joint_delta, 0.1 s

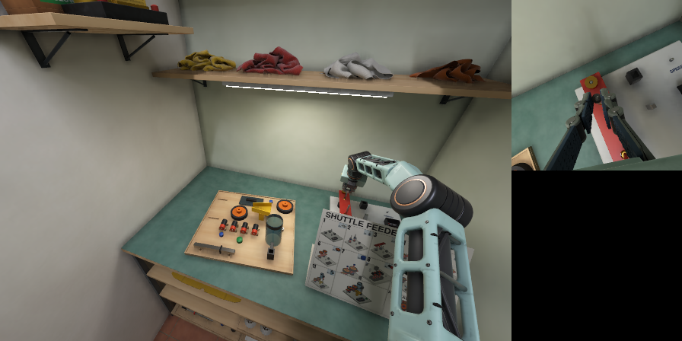R joints 13 66 31 53 -50 40 35, 842 -27 154, 52 -9 -85, -18 -98 0, 16. Torso joints 401. Base. Camera 3 165 756, 78 28 -56, 33 -94 0

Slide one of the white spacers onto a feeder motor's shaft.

R504520509502470487519484 B500500500
